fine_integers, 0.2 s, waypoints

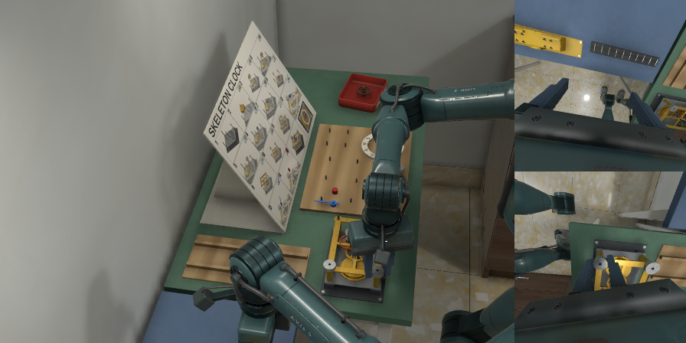R 361 37 74, 0 0 -100, 94 33 0, 26. L 515 307 173, 0 0 -100, 0 -100 0, 110. Base. Camera 323 913 1139, 21 -70 -68, -97 -22 -7
36132,3702,7416,-18117,-25658,12,2559,51529,30677,17251,31414,11,19,11000,0,0,0

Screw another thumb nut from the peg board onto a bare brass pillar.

36126,3696,7418,-18016,-25733,10,3716,51530,30675,17252,31414,11,19,11000,-23,-4,0
